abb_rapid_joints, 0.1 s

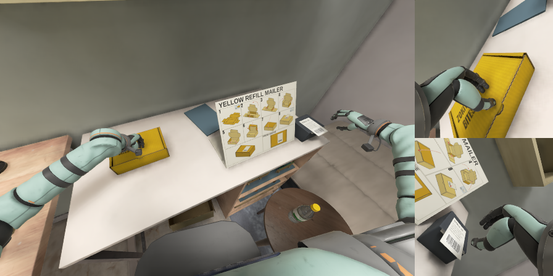R joints -4 55 39 76 111 -60 -47, 415 -670 165, 56 -12 -82, 82 21 53, 32, tips 13 17 104, 17 62 106, 4 62 105. L joints 40 50 -42 110 58 -85 71, 507 189 80, 3 1 -100, -99 17 -3, 24, tips 13 -21 105, 18 -57 106, 3 -57 106. Torso joints 309. Base. Head -12 46. Camera 100 -19 575, 63 -14 -76, -21 -98 1
T_ROB_R: MoveAbsJ [-3.8,54.6,39.3,76.0,110.8,-59.8,-46.6], vmax, fine, tool0;
T_ROB_R: g_MoveTo 32.3;
T_ROB_R: Set_thumb [12.7,17.0,104.4];
T_ROB_R: Set_index [17.3,62.2,105.5];
T_ROB_R: Set_middle [3.6,61.7,105.2];
T_ROB_L: MoveAbsJ [40.5,49.7,-42.0,109.7,58.4,-84.7,71.3], vmax, fine, tool0;
T_ROB_L: g_MoveTo 24.1;
T_ROB_L: Set_thumb [13.0,-20.7,104.7];
T_ROB_L: Set_index [17.6,-57.5,105.6];
T_ROB_L: Set_middle [3.4,-57.3,105.6];
Set_torso [308.9];
Set_base [0.0,0.0,0.0];
Set_head [-12.0,46.0];

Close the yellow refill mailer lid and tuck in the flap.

T_ROB_R: MoveAbsJ [-1.9,53.8,40.1,71.1,111.9,-60.8,-51.5], vmax, fine, tool0;
T_ROB_R: g_MoveTo 32.5;
T_ROB_R: Set_thumb [12.8,17.0,104.1];
T_ROB_R: Set_middle [3.7,61.9,105.3];
T_ROB_L: MoveAbsJ [40.1,49.6,-42.2,109.3,57.7,-84.1,71.0], vmax, fine, tool0;
T_ROB_L: g_MoveTo 32.3;
T_ROB_L: Set_thumb [13.1,-15.3,105.4];
T_ROB_L: Set_index [17.7,-60.4,105.9];
T_ROB_L: Set_middle [3.4,-59.6,106.4];
Set_head [-11.9,46.0];
